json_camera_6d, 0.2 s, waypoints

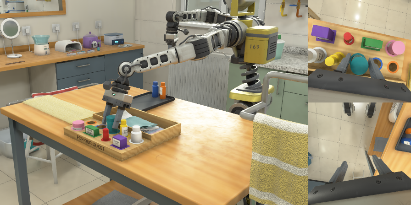R 100 -272 2046, -1 95 30, -29 29 -91, 75. L -163 77 1343, -28 96 1, -71 -22 67, 51. Base. Camera 553, 1 -95 -31
{"right": {"position": [0.100, -0.272, 2.046], "rotation": [0.957, 0.099, -0.274, -0.291, 0.287, -0.913], "gripper": 0.075}, "left": {"position": [-0.163, 0.077, 1.343], "rotation": [-0.642, -0.180, -0.745, -0.712, -0.221, 0.667], "gripper": 0.051}, "base": [0.000, 0.000, 0.000]}

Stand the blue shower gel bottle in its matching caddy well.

{"right": {"position": [0.100, -0.272, 2.046], "rotation": [0.957, 0.099, -0.274, -0.291, 0.287, -0.913], "gripper": 0.075}, "left": {"position": [-0.149, 0.040, 1.346], "rotation": [-0.643, -0.178, -0.745, -0.712, -0.220, 0.667], "gripper": 0.051}, "base": [0.000, 0.000, 0.000]}
